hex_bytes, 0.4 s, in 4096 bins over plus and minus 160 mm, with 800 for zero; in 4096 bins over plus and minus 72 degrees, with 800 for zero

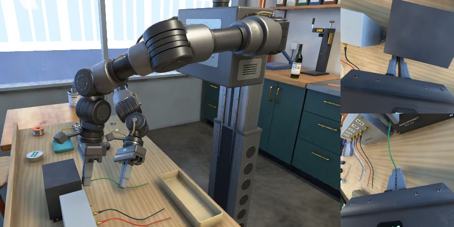R -140 486 674, -15 66 -73, -69 46 56, 1. L -234 437 620, -12 97 -21, -48 13 87, 7. Base. Camera 512, 1 34 94, 100 -2 0

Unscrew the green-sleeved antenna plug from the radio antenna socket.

800800800800800800FFF7F57E98044AC7FB74BFF0800800800
